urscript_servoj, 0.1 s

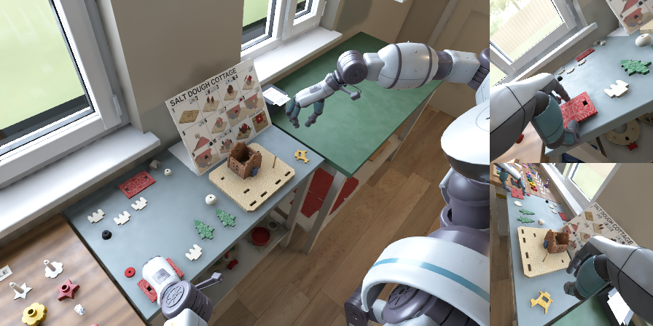R joints 124 74 -97 121 88 -49 1, 641 -267 174, 1 1 -100, 70 71 2, 21, tips 21 37 153, 30 78 155, 6 79 154. L joints 44 90 -44 129 17 -42 77, 584 420 16, 19 1 -98, -98 -3 -19, 36, tips 24 -28 137, 21 -112 155, 9 -56 79. Torso joints 394. Base. Camera 226 533 926, 42 -50 -75, -72 -69 6
servoj([2.1585, 1.2980, -1.6847, 2.1108, 1.5385, -0.8499, 0.0243]) # right
rq_move(210) # right
set_thumb([0.021, 0.037, 0.153]) # right
set_index([0.030, 0.078, 0.155]) # right
set_middle([0.006, 0.079, 0.154]) # right
servoj([0.7725, 1.5663, -0.7708, 2.2557, 0.3034, -0.7326, 1.3508]) # left
rq_move(178) # left
set_thumb([0.024, -0.028, 0.137]) # left
set_index([0.021, -0.112, 0.155]) # left
set_middle([0.009, -0.056, 0.079]) # left
set_torso([0.394])
set_base([0.000, 0.000, 0.0000])

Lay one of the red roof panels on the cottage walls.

rq_move(211) # right
set_thumb([0.021, 0.038, 0.153]) # right
set_index([0.030, 0.078, 0.154]) # right
servoj([0.7832, 1.5814, -0.7566, 2.2697, 0.3379, -0.7397, 1.3360]) # left
rq_move(210) # left
set_thumb([0.024, -0.030, 0.135]) # left
set_index([0.022, -0.105, 0.156]) # left
set_middle([0.009, -0.056, 0.078]) # left
set_base([0.000, 0.000, 0.0002])
